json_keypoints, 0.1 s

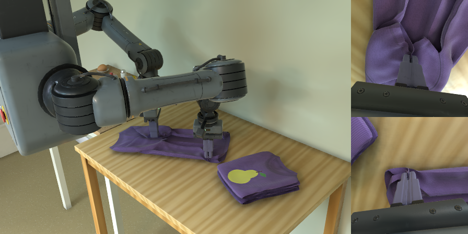R 494 -75 28, 0 0 -100, -76 66 0, 3. L 406 148 34, 0 0 -100, -62 -78 0, 3. Base. Camera -162 -980 777, 45 76 -47, 85 -53 -5
{"right": {"points": [493.6, -75.0, 148.0, 502.4, -82.3, 28.0, 485.3, -67.4, 28.0]}, "left": {"points": [405.6, 148.0, 153.5, 398.8, 138.4, 33.5, 413.2, 156.6, 33.5]}, "base": [0.0, 0.0, 0.000]}

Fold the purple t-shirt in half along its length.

{"right": {"points": [496.6, -76.2, 155.0, 506.3, -83.2, 35.0, 487.2, -69.0, 35.0]}, "left": {"points": [406.2, 151.6, 165.5, 399.0, 141.7, 45.5, 414.0, 160.4, 45.5]}, "base": [0.2, -0.2, 0.000]}
